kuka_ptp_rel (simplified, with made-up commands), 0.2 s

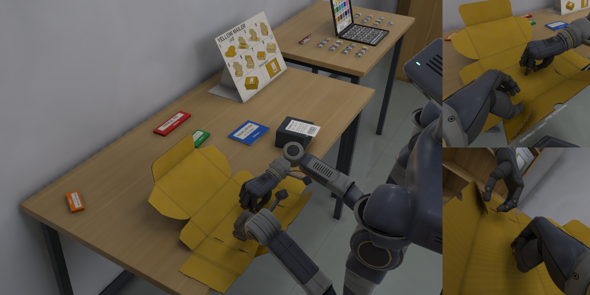R joints -6 22 8 82 57 -84 -71, 503 -22 13, 13 43 -90, 26 86 44, 0, tips 21 44 80, 17 48 124, 6 44 75, -10 40 66, -22 39 60. L joints 3 9 -5 114 31 -89 12, 426 60 49, -15 -51 -85, -98 20 6, 24, tips 15 -29 124, 21 -68 125, 4 -68 125, -13 -68 122, -27 -70 109. Torso joints 501. Base. Camera -26 977 1040, 44 -69 -57, -84 -54 1

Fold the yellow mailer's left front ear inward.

R: PTP_REL {A1 0.00, A2 0.03, A3 0.00, A4 -0.05, A5 -0.01, A6 0.01, A7 -0.01}
R: SET_index({index_x -0.2, index_y 2.9, index_z 0.3})
L: PTP_REL {A1 0.05, A2 0.16, A3 -0.01, A4 -0.06, A5 -0.04, A6 -0.26, A7 0.17}
L: GRIP(25.6)
L: SET_thumb({thumb_x 0.4, thumb_y 1.9, thumb_z 0.9})
